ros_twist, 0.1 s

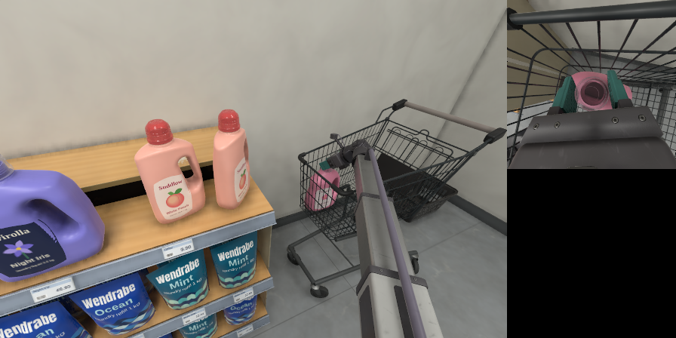R 939 29 759, 39 59 -71, 83 -55 0, 49. Base. Camera 41 189 1317, 80 17 -57, 21 -98 0

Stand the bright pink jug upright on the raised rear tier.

twist: {linear: {x: -0.004, y: 0.004, z: 0.080}, angular: {x: 0.00, y: 0.00, z: 0.00}}
gripper: {position: 0.039}
cmd_vel: {linear: {x: 0.000, y: 0.000}, angular: {z: 0.00}}
